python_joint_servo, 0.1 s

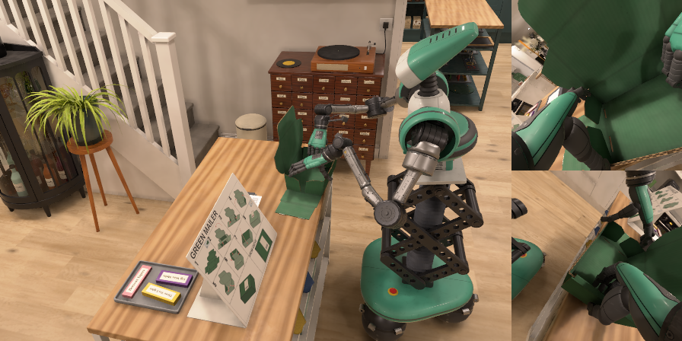R joints 51 35 -47 104 73 -82 -35, 457 -64 841, -1 -10 -99, 9 99 -10, 29, tips 14 26 123, 21 71 124, 4 71 124, -13 68 122, -28 71 109. L joints 28 36 -32 130 12 -91 46, 476 144 870, 11 1 -99, -99 -4 -11, 96, tips 14 35 107, 21 -127 110, 4 -128 111, -12 -128 107, -30 -123 86. Torso joints 220. Base. Camera 246 1604 1884, 25 -80 -55, -96 -26 -6
right.servo_j([0.895, 0.614, -0.814, 1.820, 1.277, -1.432, -0.602])
right.gripper.move(0.029)
right.move_thumb(0.014, 0.026, 0.123)
right.move_index(0.021, 0.071, 0.124)
right.move_middle(0.004, 0.071, 0.124)
right.move_ring(-0.013, 0.068, 0.122)
right.move_little(-0.028, 0.071, 0.109)
left.servo_j([0.483, 0.629, -0.557, 2.277, 0.215, -1.584, 0.807])
left.gripper.move(0.096)
left.move_thumb(0.014, 0.035, 0.107)
left.move_index(0.021, -0.127, 0.110)
left.move_middle(0.004, -0.128, 0.111)
left.move_ring(-0.012, -0.128, 0.107)
left.move_little(-0.030, -0.123, 0.086)
torso.move(0.220)
base.move(0.000, 0.000, 0.000)

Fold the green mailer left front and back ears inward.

right.servo_j([0.810, 0.647, -0.737, 1.856, 1.335, -1.317, -0.625])
right.gripper.move(0.031)
right.move_thumb(0.015, 0.027, 0.122)
right.move_index(0.021, 0.074, 0.124)
right.move_middle(0.004, 0.073, 0.124)
right.move_ring(-0.013, 0.071, 0.122)
right.move_little(-0.028, 0.073, 0.109)
left.servo_j([0.481, 0.628, -0.559, 2.275, 0.207, -1.586, 0.814])
left.move_thumb(0.015, 0.032, 0.109)
left.move_index(0.021, -0.125, 0.111)
left.move_middle(0.004, -0.125, 0.112)
left.move_ring(-0.012, -0.122, 0.112)
left.move_little(-0.028, -0.117, 0.092)
